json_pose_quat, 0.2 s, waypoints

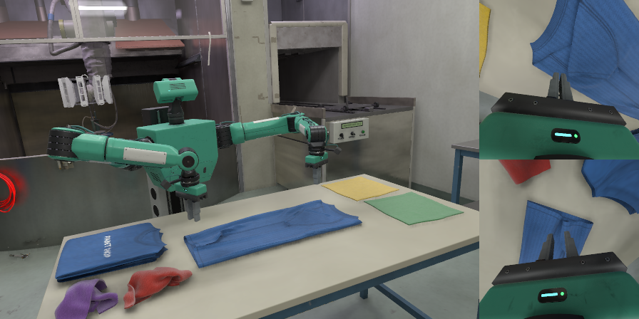R 503 -228 939, -1 0 -100, -98 -18 1, 22. L 604 342 938, -1 0 -100, 9 -100 0, 3. Base. Camera 1416 -760 1383, -75 62 -23, 65 76 -7
{"right": {"position": [0.503, -0.228, 0.939], "rotation": [0.003, 0.767, -0.641, -0.003], "gripper": 0.022}, "left": {"position": [0.604, 0.342, 0.938], "rotation": [0.002, 0.999, 0.046, -0.004], "gripper": 0.003}, "base": [0.000, 0.000, 0.000]}

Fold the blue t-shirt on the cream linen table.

{"right": {"position": [0.506, -0.230, 0.939], "rotation": [0.003, 0.776, -0.631, -0.003], "gripper": 0.042}, "left": {"position": [0.598, 0.329, 0.938], "rotation": [0.004, 0.999, 0.037, -0.001], "gripper": 0.043}}
